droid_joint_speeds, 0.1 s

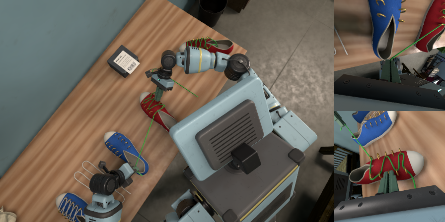R joints 117 16 -85 64 131 -77 -43, 553 32 72, -38 65 -66, 90 9 -43, 3. L joints 133 86 -83 124 126 -92 45, 350 323 151, -14 -44 -89, 7 -90 43, 2. Torso joints 311. Base. Camera 321 182 1175, 14 -13 -98, -64 -77 1

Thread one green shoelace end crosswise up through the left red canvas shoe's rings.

[0.00, 0.00, 0.00, 0.00, 0.00, 0.00, 0.00, 1.00, 0.00, 0.00, 0.00, 0.00, 0.00, 0.00, 0.00, 1.00, 0.000, 0.000, 0.000, 0.00]
